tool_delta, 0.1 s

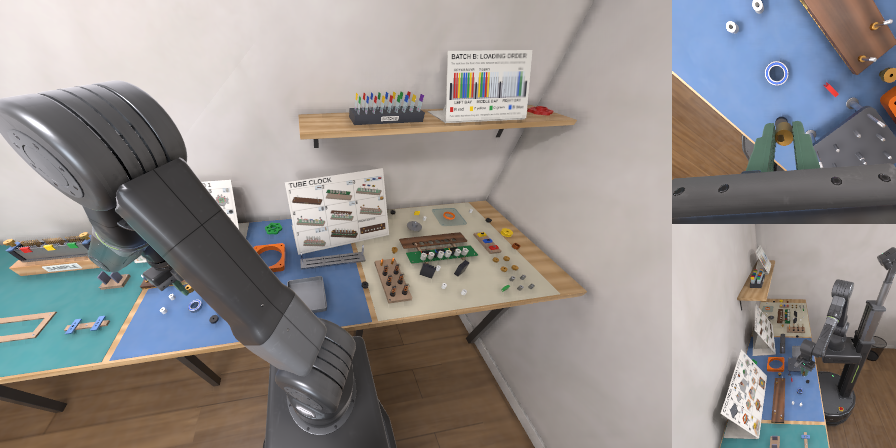R -433 578 372, 1 100 0, 48 0 88, 18. Base. Head -9 41. Camera 723, 0 66 75, 100 0 0

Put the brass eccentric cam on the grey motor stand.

R489516499500500518483 B500500500
